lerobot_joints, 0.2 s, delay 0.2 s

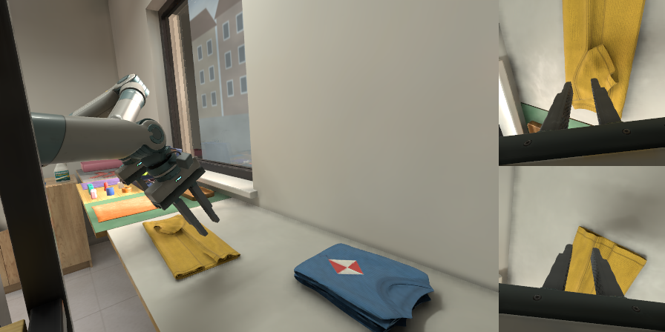R joints 107 58 -106 110 -97 59 -66, 675 -295 108, 45 21 -87, -73 -47 -49, 33. L joints 121 -1 -114 110 -88 77 47, 546 -40 115, 42 22 -88, -76 -45 -47, 33. Torso joints 639. Base. Camera 657 -916 353, 21 96 -17, 97 -22 -6
{"right_j1.pos": 106.8, "right_j2.pos": 57.9, "right_j3.pos": -106.2, "right_j4.pos": 109.9, "right_j5.pos": -97.0, "right_j6.pos": 58.7, "right_j7.pos": -66.4, "right_grip.pos": 26, "left_j1.pos": 121.4, "left_j2.pos": -0.7, "left_j3.pos": -114.0, "left_j4.pos": 110.4, "left_j5.pos": -88.4, "left_j6.pos": 77.0, "left_j7.pos": 46.8, "left_grip.pos": 26, "t1.pos": 639.4, "forward.pos": 0.0, "left.pos": 0.0, "turn_left.pos": 0.0}

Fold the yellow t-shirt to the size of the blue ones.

{"right_j1.pos": 108.8, "right_j2.pos": 56.7, "right_j3.pos": -105.9, "right_j4.pos": 107.3, "right_j5.pos": -89.1, "right_j6.pos": 65.4, "right_j7.pos": -85.1, "right_grip.pos": 27, "left_j1.pos": 117.5, "left_j2.pos": 0.3, "left_j3.pos": -111.7, "left_j4.pos": 95.9, "left_j5.pos": -79.9, "left_j6.pos": 78.0, "left_j7.pos": 43.8, "left_grip.pos": 27, "t1.pos": 639.4, "forward.pos": 0.1, "left.pos": -0.2, "turn_left.pos": 0.0}
